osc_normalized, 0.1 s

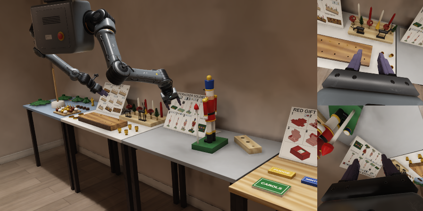R 348 -482 1070, 61 5 -79, -47 82 -32, 65. L 514 203 1079, 71 -20 -68, -27 -96 0, 47. Base. Camera -1334 -1356 1532, 84 49 -23, 49 -87 -7

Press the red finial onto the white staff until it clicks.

[0.045, -0.023, 0.017, -0.080, 0.061, 0.019, -0.75, 0.000, 0.000, 0.000, 0.000, 0.000, 0.000, 0.01, 0.000, 0.000, 0.000]
